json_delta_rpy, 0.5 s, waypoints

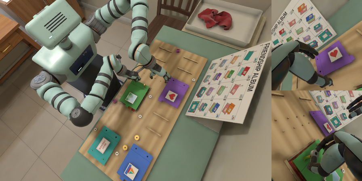R 475 74 852, 0 0 -100, 97 25 0, 6, tips 15 26 90, 16 50 92, 6 38 52. L 622 108 948, 0 0 -100, -97 -23 0, 64, tips 13 -1 105, 17 -77 106, 3 -77 105. Base. Camera 739 -164 1551, -29 24 -93, 84 53 -13

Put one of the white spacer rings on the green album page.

{"right": {"position": {"x": 0.3, "y": -0.3, "z": -5.4}, "grip": 0.00, "thumb": {"thumb_x": 0.7, "thumb_y": 5.1, "thumb_z": -1.9}, "index": {"index_x": 0.8, "index_y": -5.3, "index_z": -2.6}, "middle": {"middle_x": 0.0, "middle_y": -0.5, "middle_z": 0.7}}, "left": {"position": {"x": -0.1, "y": -0.3, "z": 0.1}, "thumb": {"thumb_x": 0.0, "thumb_y": 0.3, "thumb_z": 0.0}, "index": {"index_x": 0.0, "index_y": -2.0, "index_z": 0.0}, "middle": {"middle_x": 0.0, "middle_y": 5.0, "middle_z": 0.0}}, "base": {"forward": 0.0, "left": -0.2, "turn_left": 0.0}}
